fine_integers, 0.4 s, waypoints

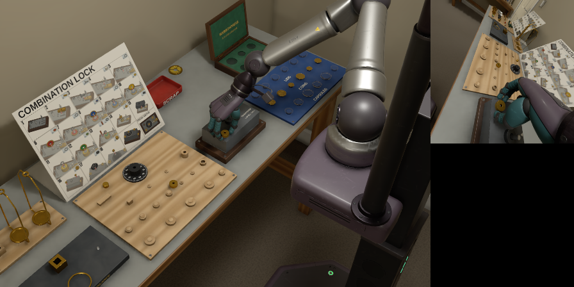R 456 -12 85, 0 -1 -100, 41 91 -1, 27, tips 15 26 124, 24 68 126, 6 68 125, -10 40 65, -21 38 58. Base. Camera -230 985 1272, 41 -57 -71, -81 -59 0
45570,-1169,8481,-6542,-30705,173,2700,1497,2612,12429,2398,6816,12558,642,6807,12494,-976,4004,6525,-2101,3818,5802,0,0,0

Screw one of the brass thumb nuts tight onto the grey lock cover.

45711,-1329,8572,8370,-30270,9,2709,1504,2572,12429,2397,6820,12556,643,6815,12490,-980,4008,6623,-2104,3916,5937,-16,-5,-1
